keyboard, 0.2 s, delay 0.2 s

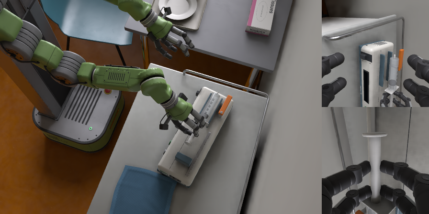R 101 1179 420, 57 75 -34, -66 66 35, 7, tips 18 -11 146, 18 12 146, -18 12 146, -18 -11 146. L 50 1108 690, 65 67 -36, 59 -74 -33, 80, tips 18 48 146, 18 -48 146, -18 -48 146, -18 48 146. Camera 2199, -1 92 39, 100 2 0

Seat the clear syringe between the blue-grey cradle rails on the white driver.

R> a1 f10 s1 x7
